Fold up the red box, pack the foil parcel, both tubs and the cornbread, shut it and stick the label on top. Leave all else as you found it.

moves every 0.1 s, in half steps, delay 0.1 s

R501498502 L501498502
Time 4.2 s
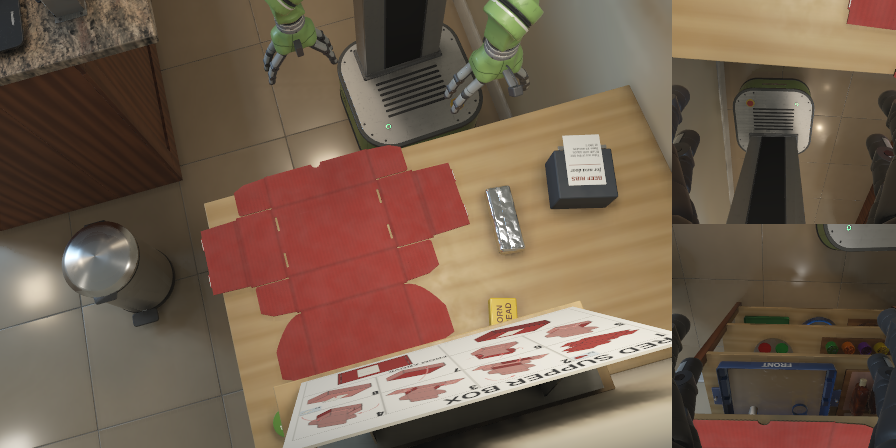C574 R455791427500600500595500532126t518426647i518574647m482574647r482426647e492744493 L554772395500600500405500469126t518574647i518426647m482426647r482574647e570724469

R501504502 L501504502
R501518502e500518500 L502518503e500518500
R500534503e500534500 L501534504e501536502
R501548504e501546502 L500548503e500546500
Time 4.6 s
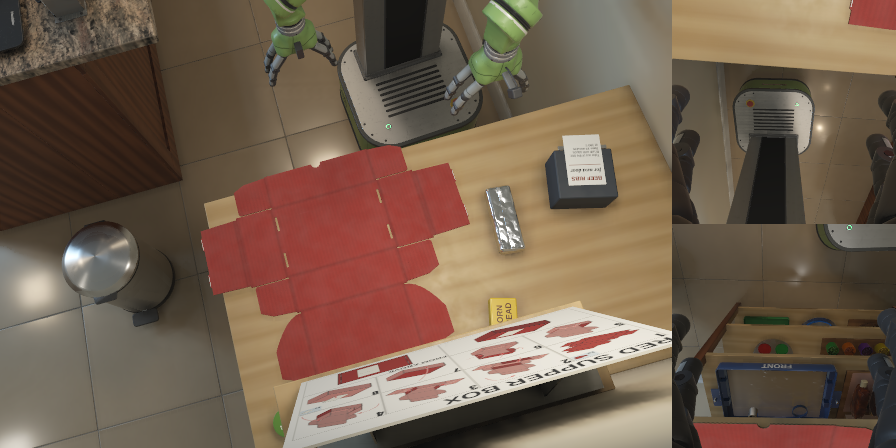C574 R455794427500600500595500532126t518426647i518574647m482574647r482426647e492745493 L554775395500600500405500469126t518574647i518426647m482426647r482574647e570725469

R502552503e501548502 L501550502e500548500
R501550502e500548500 L501550502e500548500
R501542502e500546500 L501544502e500546500
R501538502e500544500 L500540503e500544500
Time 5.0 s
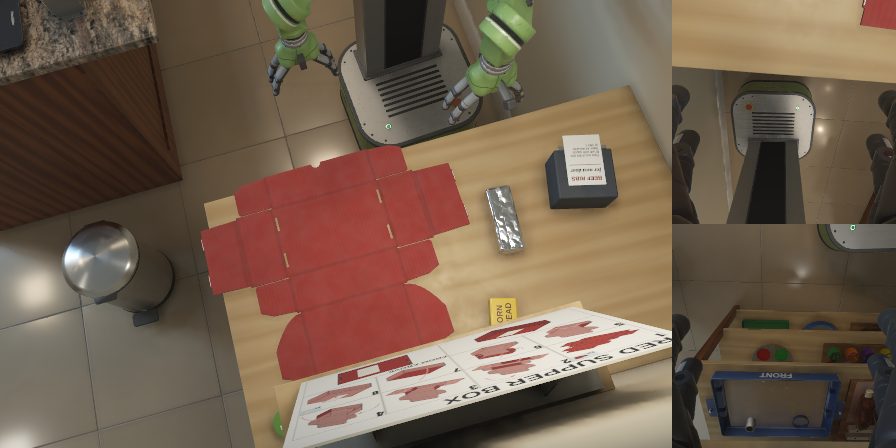C574 R455804427500600500595500532126t518426647i518574647m482574647r482426647e492755493 L554785395500600500405500469126t518574647i518426647m482426647r482574647e570735469

R501532502e499542498 L501530504e500540500
R500518503e499528498 L502516503e500526500
hold
L501498502
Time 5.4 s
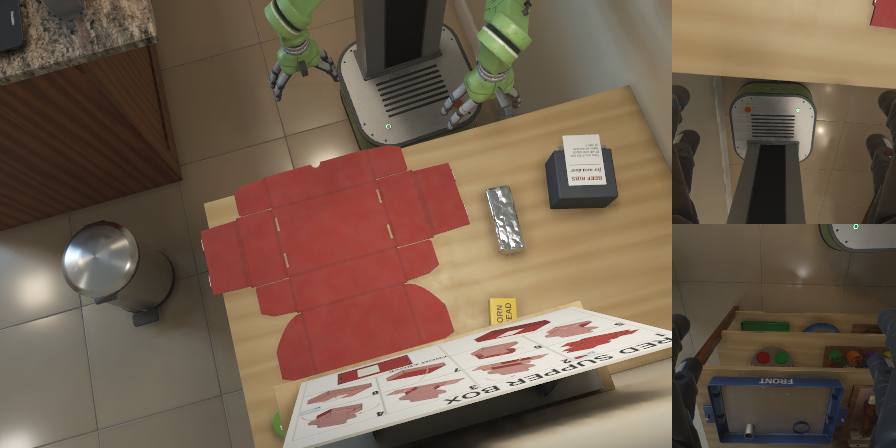C574 R455810427500600500595500532126t518426647i518574647m482574647r482426647e492763493 L554791395500600500405500469126t518574647i518426647m482426647r482574647e570743469

hold
hold
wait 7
R501498502
B500495500
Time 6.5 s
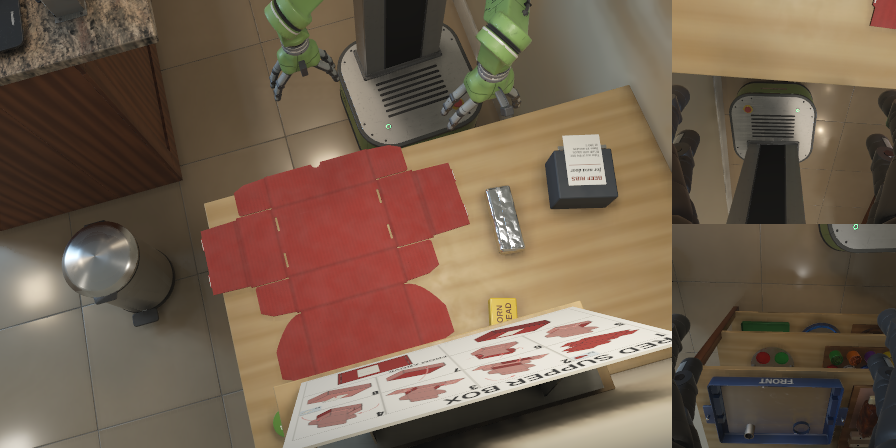C574 R455810427500600500595500532126t518426647i518574647m482574647r482426647e492763493 L554791395500600500405500469126t518574647i518426647m482426647r482574647e570743469

B499488499
B498480498
B496472498
B496464498
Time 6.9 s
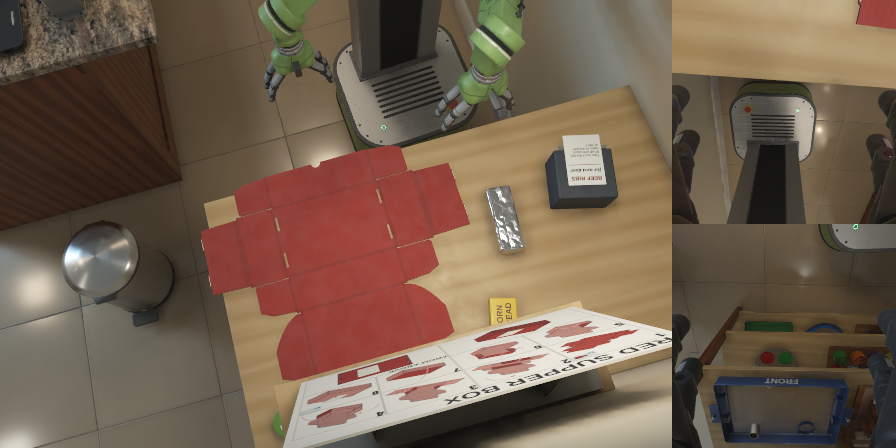C574 R450809426499600500595501531126t518426647i518574647m482574647r482426647e488763492 L549791394499600500405500469126t518574647i518426647m482426647r482574647e566743468

B495457497
B495452496
B494447496
B493443496
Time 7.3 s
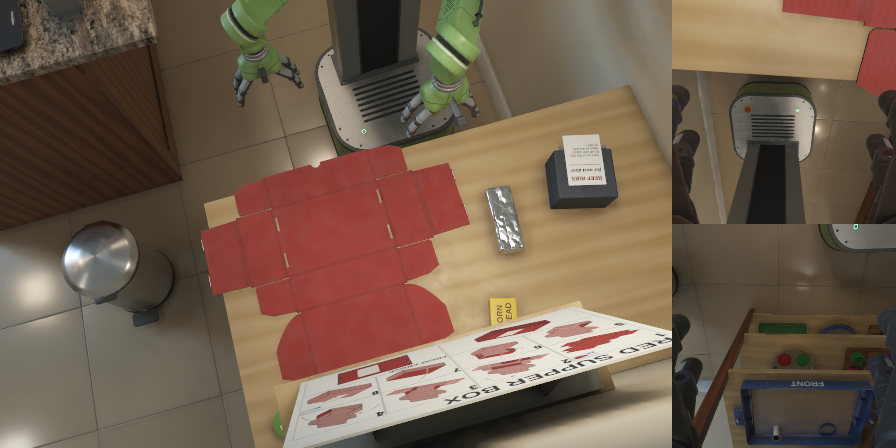C574 R431810423500600500595500530126t518426647i518574647m482574647r482426647e471763489 L529791390500600500405500470126t518574647i518426647m482426647r482574647e549743464

B493440496
B493438495
B493437495
B493437495
